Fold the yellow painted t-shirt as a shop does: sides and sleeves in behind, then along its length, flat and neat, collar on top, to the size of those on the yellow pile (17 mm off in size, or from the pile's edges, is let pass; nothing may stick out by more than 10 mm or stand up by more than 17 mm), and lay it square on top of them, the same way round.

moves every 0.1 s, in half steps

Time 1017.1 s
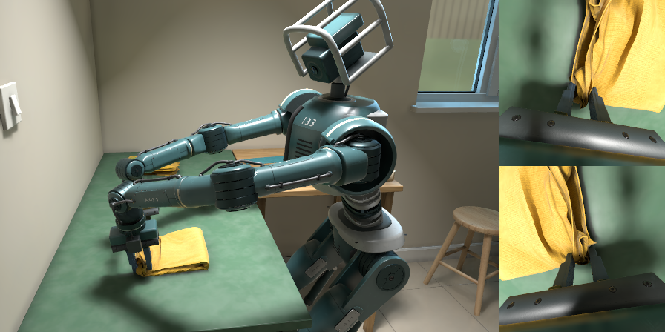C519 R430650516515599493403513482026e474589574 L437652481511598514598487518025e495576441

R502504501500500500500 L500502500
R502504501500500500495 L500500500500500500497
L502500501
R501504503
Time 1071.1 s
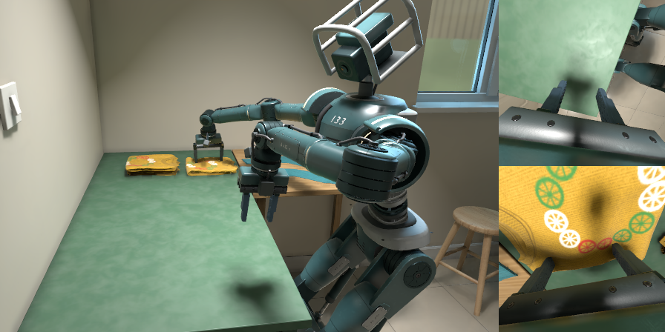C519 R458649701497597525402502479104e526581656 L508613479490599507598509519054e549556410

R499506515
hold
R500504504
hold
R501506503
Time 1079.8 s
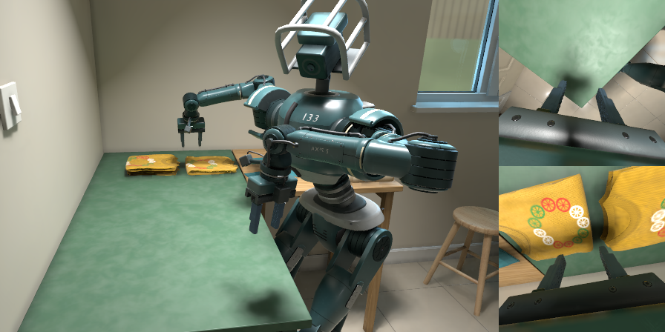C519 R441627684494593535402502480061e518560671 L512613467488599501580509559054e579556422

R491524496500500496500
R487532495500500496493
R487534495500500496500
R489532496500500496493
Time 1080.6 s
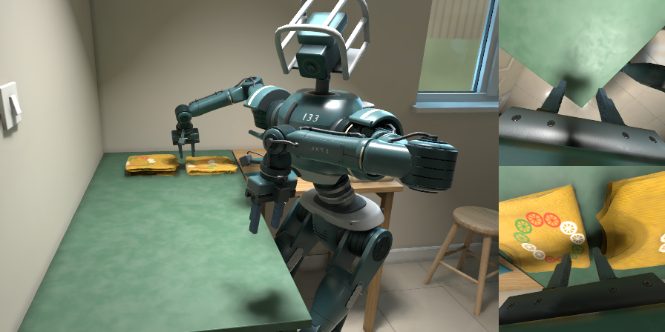C519 R437640682500594535402508480040e507562670 L512613467488599501580509559054e579556422

R498526499
R498524499501500498500
R499522502e494508500
R499522502e494510500
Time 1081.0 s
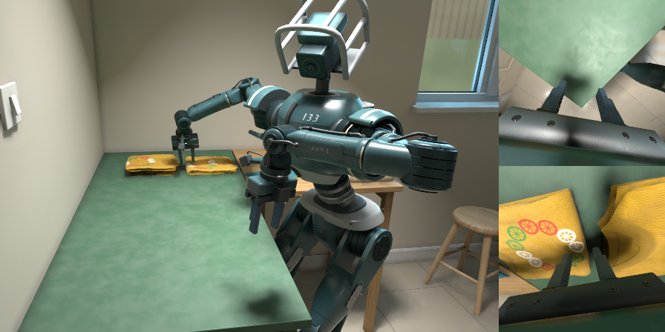C519 R437646682501594535402508480040e505564670 L512613467488599501580509559054e579556422

R500522500
R500520500
R499520502
R499520502
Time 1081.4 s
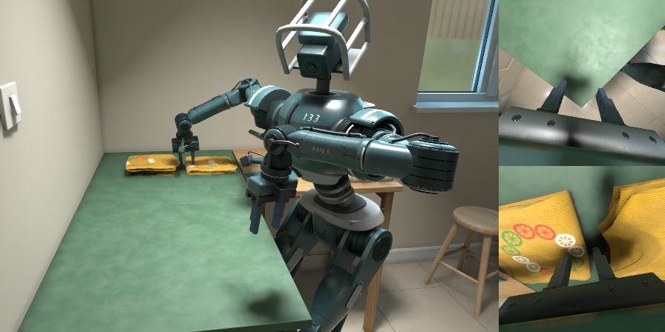C519 R437648682500594535402507480038e504564670 L512613467488599502580509559054e579556422

hold
hold
hold
hold
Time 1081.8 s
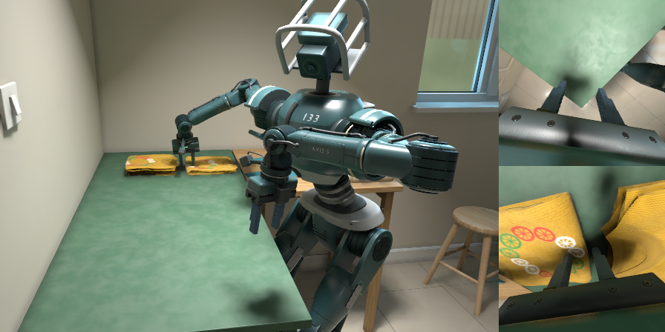C519 R437649682500594535402507480039e504564670 L512613467488599502580509559054e579556422

hold
hold
hold
hold
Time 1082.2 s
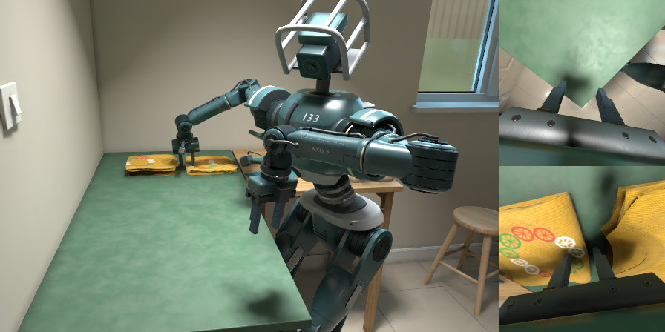C519 R437649682500594535402507480039e504564670 L512613467488599502580509559054e579556422

hold
hold
hold
hold
R499508502
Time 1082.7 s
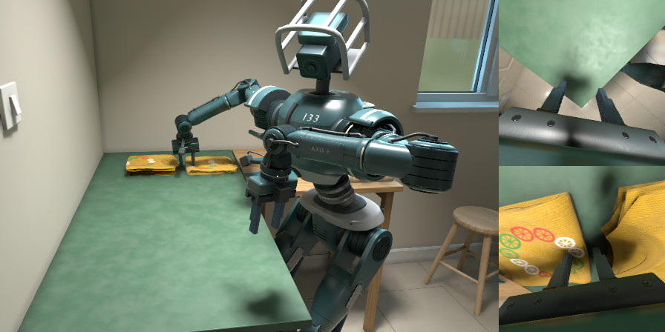C519 R437650682500594535402508480039e504564670 L512613467488599502580509559054e579556422

R501510503
hold
hold
R500502500
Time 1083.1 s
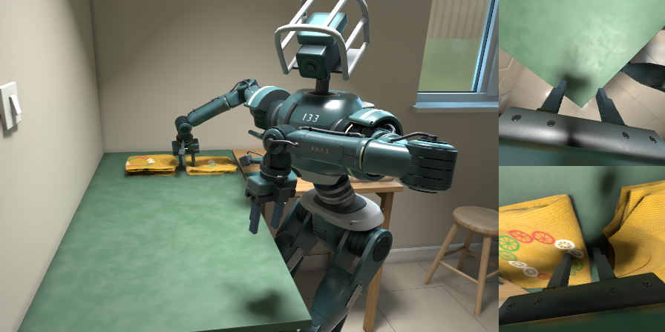C519 R437651683500594535402508480040e503565670 L512613467488599501580509559054e579556422

R501500498500500500500
R500500500
hold
hold
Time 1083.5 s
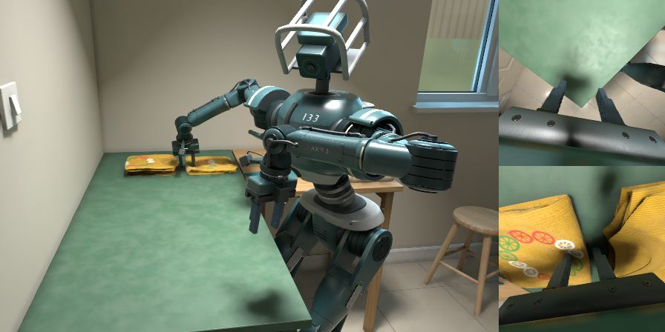C519 R437651683500594535402508480040e503565670 L512613467488599501580509559054e579556422

hold
R500504500
R502506501
hold
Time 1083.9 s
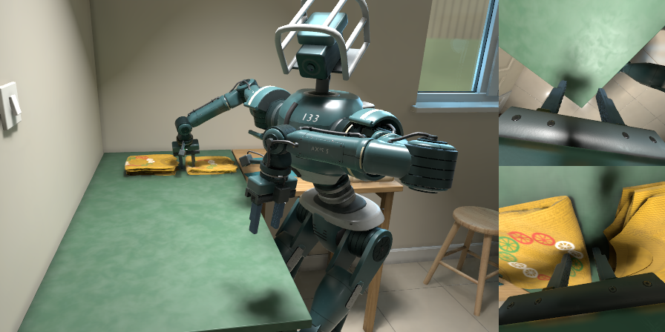C519 R437652683501594535402508480040e503565670 L512613467488599501580509559054e579556422

R500502500
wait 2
R500502500500500500496
hold
R502502501500500500496
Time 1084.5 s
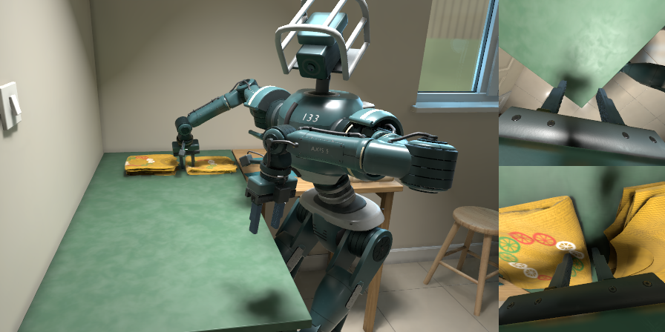C519 R437652683501594535402508480036e503565670 L512613467488599501580509559054e579556422

hold
R500500500500500500497
hold
R502502501499500502494
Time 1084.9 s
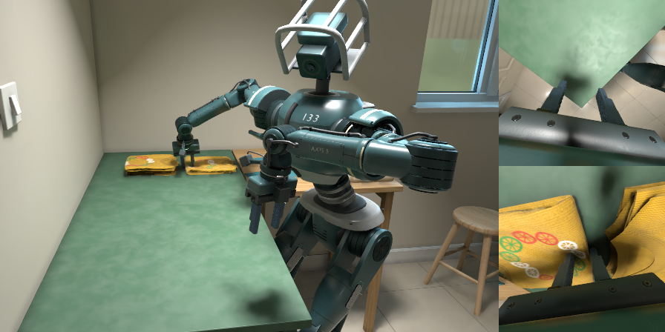C519 R437651683501594535402508480029e503564670 L512613467488599501580509559054e579556422

hold
hold
hold
R500502500500500500497
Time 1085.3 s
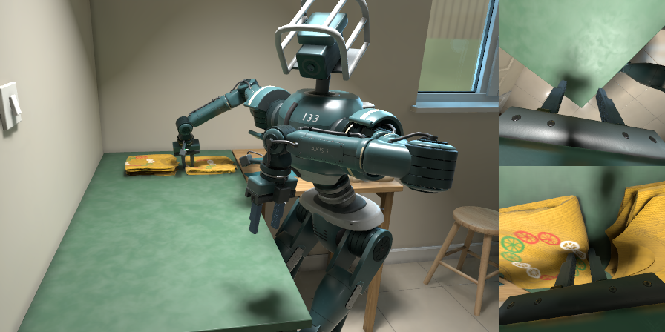C519 R438652683500594535402508480023e504564670 L512613467488599501580509559054e579556422

R502502501
hold
hold
R500502500500500500497
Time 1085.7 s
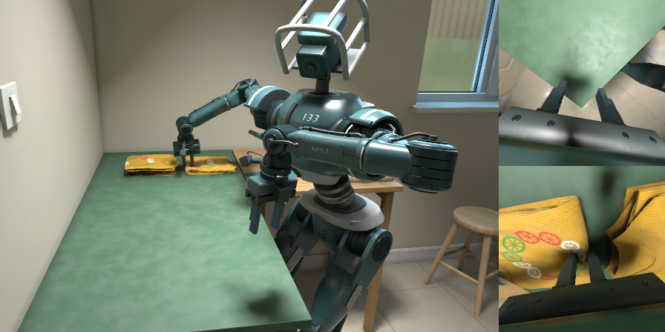C519 R438651683500594535402508480018e504564670 L512613467488599501580509559054e579556422

hold
R500502500
R502502501500500500495
hold
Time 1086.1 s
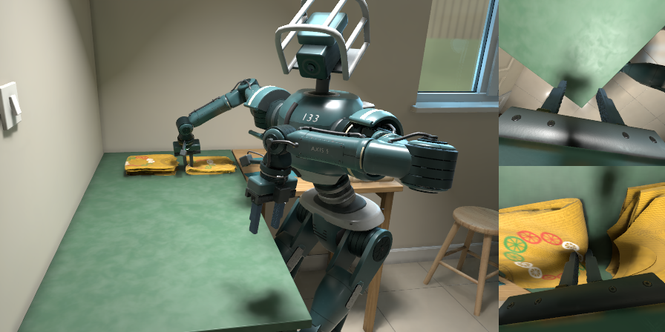C519 R438651683501594535402508480013e504564670 L512613467488599501580509559054e579556422

R501502503500500500495
hold
R504502501498500499497
hold
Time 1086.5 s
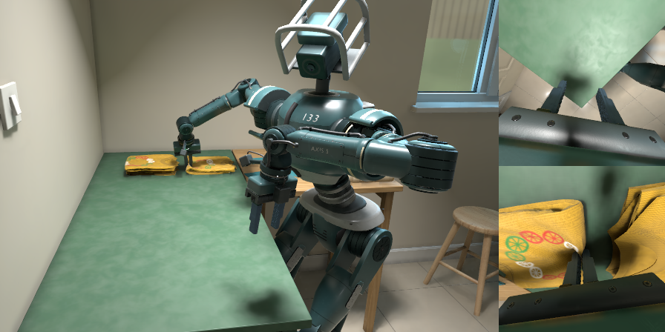C519 R438651683501594535402508480006e504564670 L512613467488599501580509559054e579556422

R504502501500500500500
hold
R501502503500500500497
R501502503500500500504
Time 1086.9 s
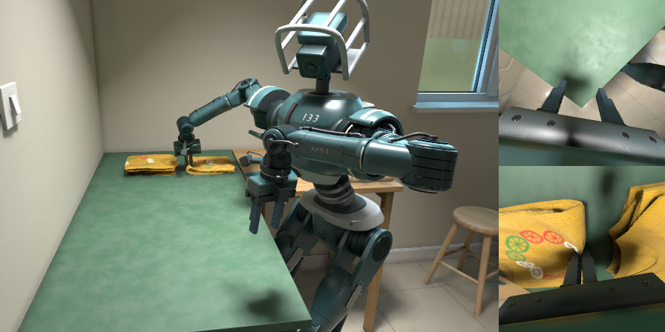C519 R439651683500594535402508480006e504564670 L512613467488599501580509559054e579556422

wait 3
R500502500
hold
hold
R500496500
R500490500
R500482500
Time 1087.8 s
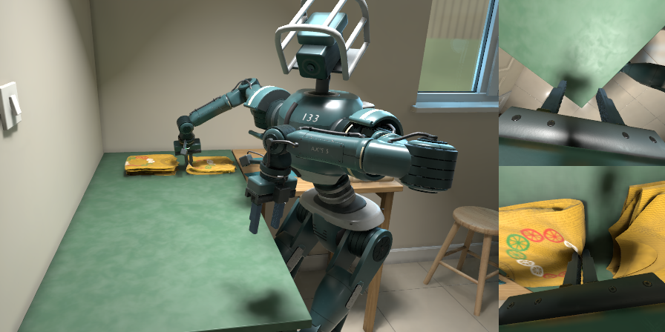C519 R439650683500594535402508480005e505564670 L512613467488599501580509559054e579556422

R500476500
R500472500
R500474500e510502502
R500474500
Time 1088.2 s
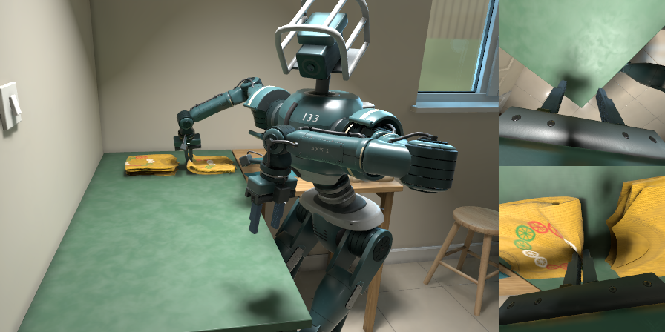C519 R439645683501594535402508480005e507563670 L512613467488599501580509559054e579556422

R498474499
R498474499
R498474499
R494474500
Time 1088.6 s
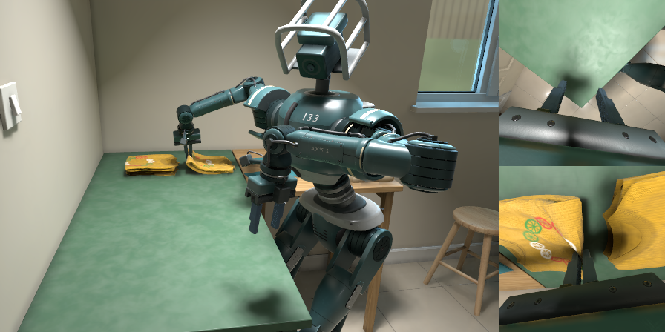C519 R438639683500594535402508480005e509562670 L512613467488599501580509559054e579556422

R492474499
R490474498
R488476498
R490480498
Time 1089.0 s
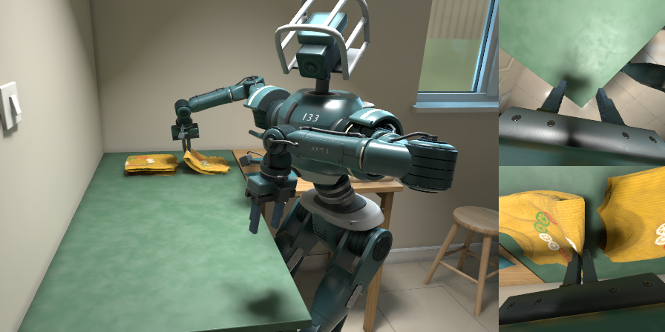C519 R436634683500594535402508480005e508561670 L512613467488599501580509559054e579556422

R494486500
hold
hold
hold
hold
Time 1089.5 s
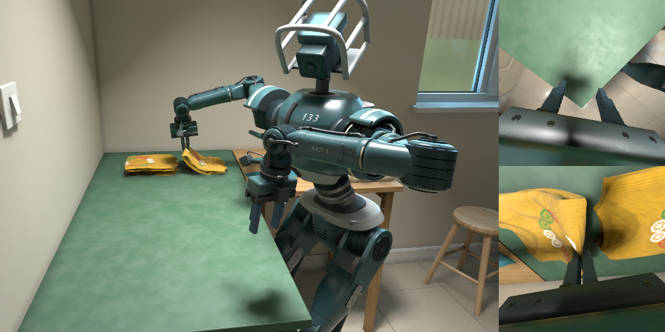C519 R436632683500594535402508480005e508561670 L512613467488599501580509559054e579556422

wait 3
R496498499
R493496497
R486492497
R482488497
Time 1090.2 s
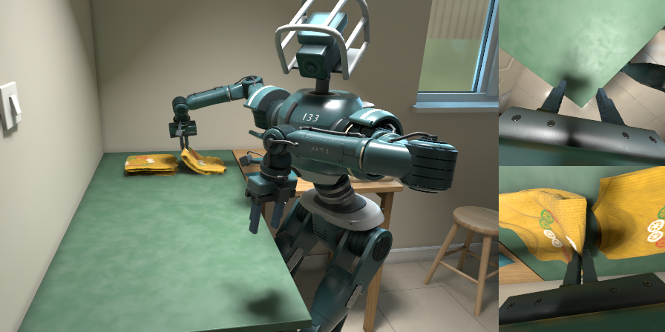C519 R434631682500594535402508480005e507561670 L512613467488599501580509559054e579556422

R478488496
R476488495
R474488494
R474488494
